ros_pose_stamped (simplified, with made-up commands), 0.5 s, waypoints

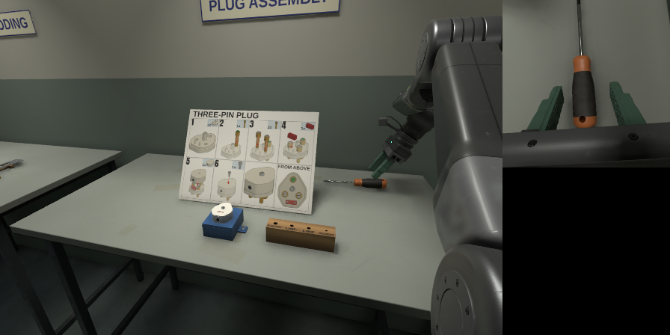R 769 -37 58, 1 52 -86, 100 -4 0, 54. Base. Camera -97 169 417, 89 23 -39, 24 -97 -3
pose: {position: {x: 0.7691, y: -0.0372, z: 0.0578}, orientation: {x: -0.694, y: -0.669, z: -0.191, w: 0.187}}
gripper: {position: 0.0544}
base: {forward: 0.0000, left: 0.0000, turn_left: 0.000}

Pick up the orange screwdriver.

pose: {position: {x: 0.7646, y: -0.0356, z: 0.0190}, orientation: {x: -0.698, y: -0.664, z: -0.194, w: 0.183}}
base: {forward: -0.0001, left: 0.0002, turn_left: 0.000}
